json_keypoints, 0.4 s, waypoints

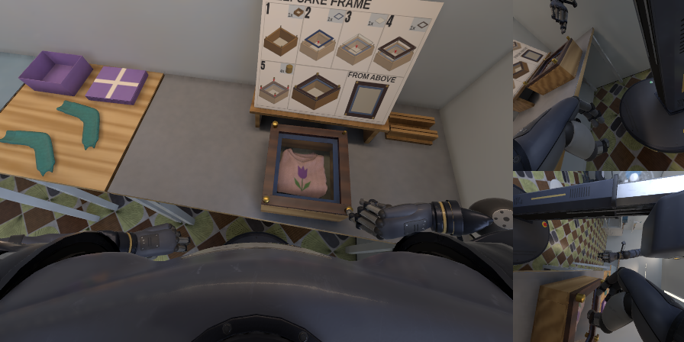R 229 -248 925, 62 43 -66, -56 83 1, 17, tips 15 25 124, 15 70 126, 6 43 74, -10 40 66, -21 39 60. L 145 236 788, 0 0 -100, -26 97 0, 28, tips 15 -25 125, 23 -68 126, 6 -69 126, -10 -40 66, -21 -39 60. Base. Head 0 66. Camera 109 0 1418, 41 0 -91, 0 -100 0
{"right": {"points": [155.4, -299.7, 1004.3, 239.8, -263.4, 925.0, 219.2, -232.9, 925.5], "thumb": [15.3, 24.7, 124.3], "index": [14.8, 69.6, 125.9], "middle": [6.3, 43.3, 73.8], "ring": [-9.8, 40.1, 66.2], "little": [-21.4, 39.2, 59.6]}, "left": {"points": [144.9, 235.8, 907.9, 138.8, 258.9, 787.9, 151.1, 212.5, 787.9], "thumb": [14.7, -25.4, 124.6], "index": [23.3, -68.0, 125.7], "middle": [6.2, -68.8, 125.9], "ring": [-9.9, -40.0, 65.9], "little": [-21.0, -39.1, 59.7]}, "base": [0.0, 0.0, 0.000], "head": [-0.001, 1.151]}

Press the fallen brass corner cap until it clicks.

{"right": {"points": [167.5, -287.1, 1025.7, 240.3, -264.0, 931.4, 221.6, -232.6, 931.7], "thumb": [15.4, 24.2, 124.2], "index": [14.7, 69.2, 125.8], "middle": [6.2, 43.3, 73.9], "little": [-21.3, 39.2, 59.0]}, "left": {"thumb": [14.8, -25.5, 124.6], "little": [-21.6, -39.1, 59.2]}, "head": [0.001, 1.150]}
